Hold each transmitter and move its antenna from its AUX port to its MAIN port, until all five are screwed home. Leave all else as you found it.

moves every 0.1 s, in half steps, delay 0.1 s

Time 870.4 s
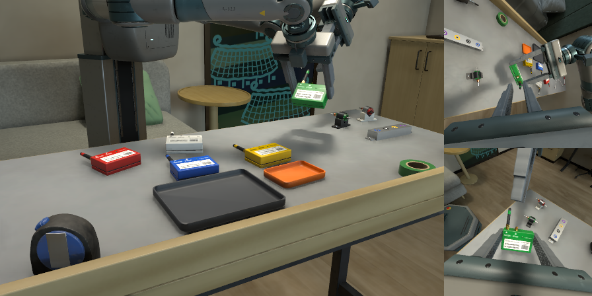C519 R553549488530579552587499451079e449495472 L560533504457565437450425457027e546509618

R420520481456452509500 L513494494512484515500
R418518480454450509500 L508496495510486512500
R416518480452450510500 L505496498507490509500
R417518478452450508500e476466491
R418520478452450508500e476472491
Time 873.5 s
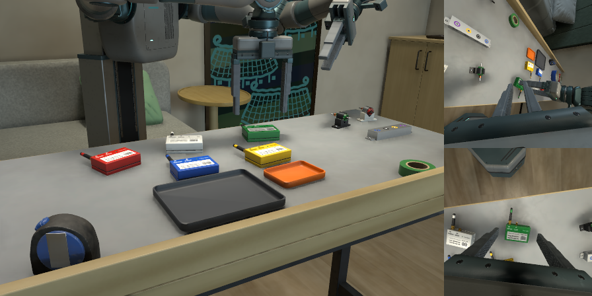C519 R521558479500600501598500520106e436484468 L563532502457565437464424445027e544505614

R499482504
hold
hold
hold
hold
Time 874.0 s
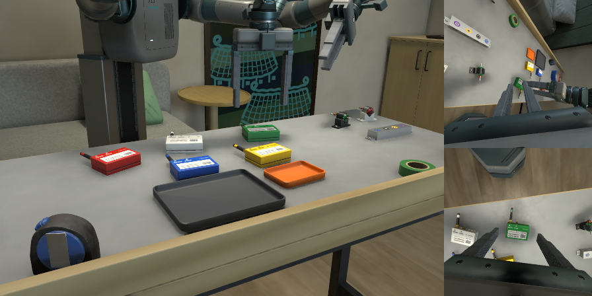C519 R521554479500600501598500520106e436483468 L563532502457565437464424445027e544505614

hold
hold
hold
hold
hold
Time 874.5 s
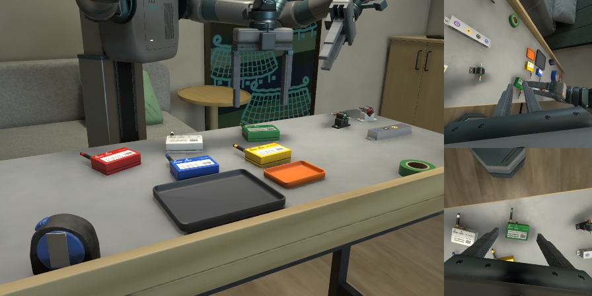C519 R521554479500600501598500520106e436483468 L563532502457565437464424445027e544505614

hold
